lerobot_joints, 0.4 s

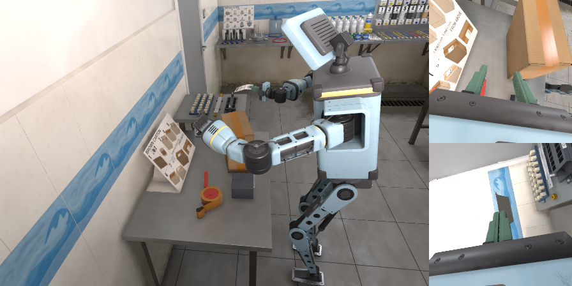R joints 35 68 -48 133 -30 -81 1, 475 -397 339, 91 -41 0, 0 -1 -100, 0. L joints 90 39 -78 78 112 -60 133, 581 136 299, 15 -68 -72, -97 -23 1, 51. Torso joints 504. Base. Camera 157 1225 1044, 29 -78 -56, -95 -30 -7
{"right_j1.pos": 35.1, "right_j2.pos": 67.8, "right_j3.pos": -48.2, "right_j4.pos": 132.5, "right_j5.pos": -30.1, "right_j6.pos": -81.0, "right_j7.pos": 1.5, "right_grip.pos": 0, "left_j1.pos": 89.6, "left_j2.pos": 39.3, "left_j3.pos": -78.3, "left_j4.pos": 77.8, "left_j5.pos": 111.6, "left_j6.pos": -60.0, "left_j7.pos": 132.9, "left_grip.pos": 46, "t1.pos": 504.4, "forward.pos": 0.0, "left.pos": 0.0, "turn_left.pos": 0.0}

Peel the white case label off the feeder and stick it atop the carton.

{"right_j1.pos": 35.1, "right_j2.pos": 67.8, "right_j3.pos": -48.2, "right_j4.pos": 132.6, "right_j5.pos": -30.1, "right_j6.pos": -81.1, "right_j7.pos": 1.4, "right_grip.pos": 0, "left_j1.pos": 89.6, "left_j2.pos": 39.4, "left_j3.pos": -78.3, "left_j4.pos": 77.9, "left_j5.pos": 111.6, "left_j6.pos": -59.9, "left_j7.pos": 132.9, "left_grip.pos": 46, "t1.pos": 504.4, "forward.pos": 4.5, "left.pos": -20.4, "turn_left.pos": -0.4}
